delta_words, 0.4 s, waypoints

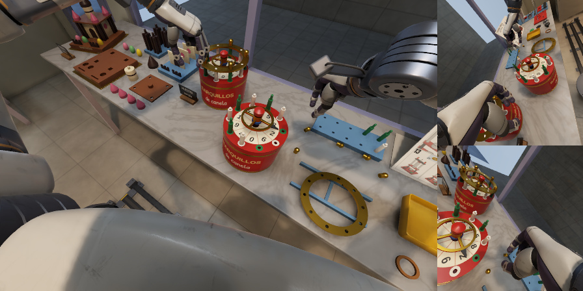R 246 314 320, 1 100 5, 11 -6 99, 9, tips 15 29 125, 15 64 126, 7 43 71, -10 40 65, -21 39 59. L -81 276 466, 0 100 0, -100 0 0, 33, tips 15 -22 125, 24 -71 126, 6 -71 125, -10 -40 66, -21 -39 60. Camera 551, 0 84 55, 100 0 0

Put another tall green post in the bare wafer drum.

R right 146 down 10 away 37 cw 8 open 1t500500500i500500500m499500503r500501501l500500500 L right 0 tipaway 0 close 1t500500500i500500500m500500500r500500500l500500500
